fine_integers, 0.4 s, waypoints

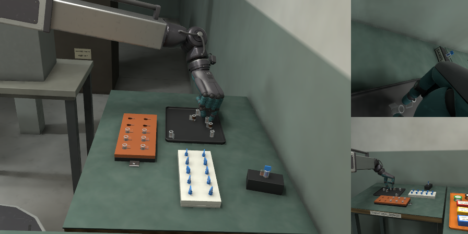R 820 -133 31, -16 -7 -98, 37 -93 0, 0, tips 21 31 122, 20 64 123, 6 29 74, -8 26 66, -19 29 67. Base. Camera 449 -970 495, 27 84 -46, 96 -28 7
81950,-13291,3126,30391,5885,-2661,5,2142,3126,12247,2049,6406,12295,554,2856,7401,-797,2646,6642,-1862,2873,6663,0,0,0

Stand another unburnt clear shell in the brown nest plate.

81981,-13258,2807,30394,5896,-2644,34,2142,3626,12247,2149,5806,12195,551,2854,7388,-868,2642,6855,-1621,2913,6451,-7,-1,0
